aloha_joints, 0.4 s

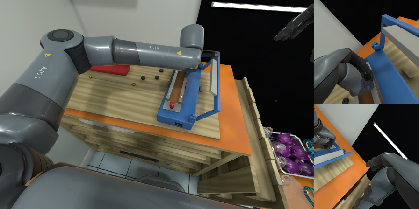R joints 47 93 -10 118 96 -84 28, 522 -303 320, 0 0 -100, 97 26 0, 96, tips 17 -13 122, 29 106 123, 6 107 125, -18 107 121. L joints 88 39 -81 99 57 -73 82, 630 -40 111, -1 -1 -100, -100 4 1, 15, tips 16 -31 124, 25 -62 125, 6 -63 124, -13 -42 57. Torso joints 596. Base. Camera 123 15 483, 59 12 -80, 19 -98 0
[1.531, 0.686, -1.411, 1.721, 0.987, -1.282, 1.435, 0.16, 0.016, -0.031, 0.124, 0.025, -0.062, 0.125, 0.006, -0.063, 0.124, -0.013, -0.042, 0.057, 0.812, 1.615, -0.173, 2.054, 1.671, -1.464, 0.485, 1.00, 0.017, -0.013, 0.122, 0.029, 0.106, 0.123, 0.006, 0.107, 0.125, -0.018, 0.107, 0.121, 0.596, 0.000, 0.000, 0.000]

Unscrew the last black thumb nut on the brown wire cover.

[1.620, 0.367, -1.417, 1.362, 1.127, -1.802, 2.123, 0.01, 0.019, -0.052, 0.117, 0.024, -0.052, 0.122, 0.006, -0.054, 0.121, -0.013, -0.041, 0.057, 0.817, 1.612, -0.176, 2.053, 1.670, -1.468, 0.485, 1.00, 0.017, -0.013, 0.122, 0.029, 0.106, 0.124, 0.006, 0.107, 0.125, -0.018, 0.107, 0.121, 0.595, 0.000, 0.000, 0.000]
